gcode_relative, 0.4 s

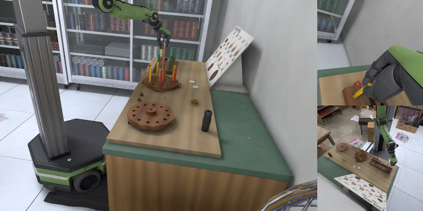R 585 -142 846, 5 0 -100, 100 3 5, 0, tips 15 39 124, 24 54 125, 6 54 125, -10 40 59. Base. Camera -275 -1229 1169, 55 69 -48, 80 -59 7

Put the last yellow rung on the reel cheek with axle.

G91 G1 X-1.4 Y-0.2 Z38.7 A0.0 B0.0 C0.0 S0.0
M100 (ring) 0.0 1.0 -0.7
